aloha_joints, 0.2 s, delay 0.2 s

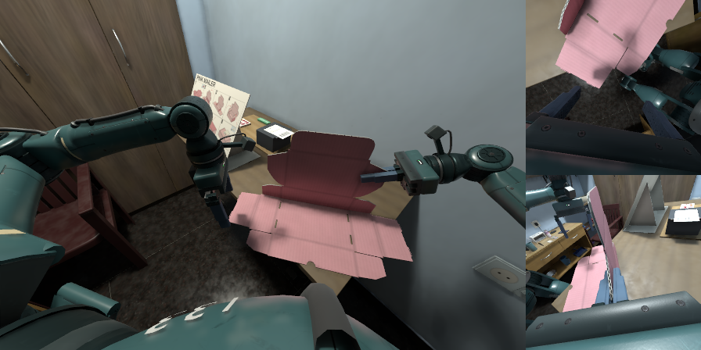R joints 55 46 -46 86 126 -73 -66, 504 -135 145, -3 93 -37, 100 3 -1, 3. L joints 83 59 -74 126 99 -92 -1, 352 184 112, -4 -18 -98, -93 -36 10, 110. Torso joints 367. Base. Camera 110 23 439, 73 21 -65, 28 -96 0
[1.449, 1.030, -1.290, 2.201, 1.731, -1.598, -0.011, 1.00, 0.952, 0.811, -0.798, 1.495, 2.202, -1.278, -1.159, 0.02, 0.367, 0.000, 0.000, 0.000]

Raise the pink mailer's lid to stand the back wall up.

[1.449, 1.029, -1.290, 2.199, 1.732, -1.598, -0.012, 1.00, 1.082, 0.640, -0.869, 1.139, 2.239, -1.483, -1.018, 0.00, 0.367, 0.000, 0.000, 0.000]
